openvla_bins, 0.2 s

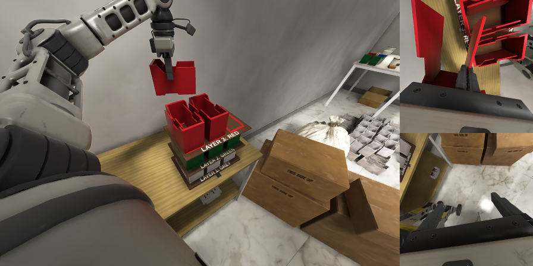R 424 259 68, 11 42 90, 96 20 -21, 110. L -109 -211 490, 0 74 68, 9 67 -73, 3. Base. Head 38 43. Camera 640, 0 -73 -68

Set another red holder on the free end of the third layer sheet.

128 128 128 128 128 128 255 165 122 133 128 170 168 0 128 128 128 128 128
